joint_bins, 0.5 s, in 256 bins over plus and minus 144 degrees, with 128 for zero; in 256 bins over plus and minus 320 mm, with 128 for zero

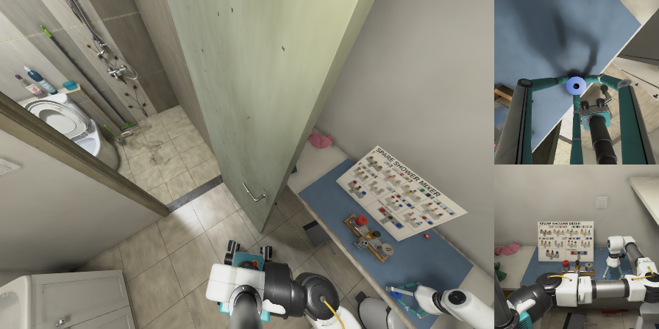R joints 94 138 -94 100 -92 87 4, 72 -679 886, 0 0 -100, -75 67 0, 36, tips 0 -25 199, 21 12 199, -21 12 199. Torso joints 318. Base. Camera 90 -2 1828, 50 8 -86, 15 -99 -1

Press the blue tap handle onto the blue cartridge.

128 128 131 128 129 130 128 27 128 135 125 120 123 124 136 123 124 127 128 128 128
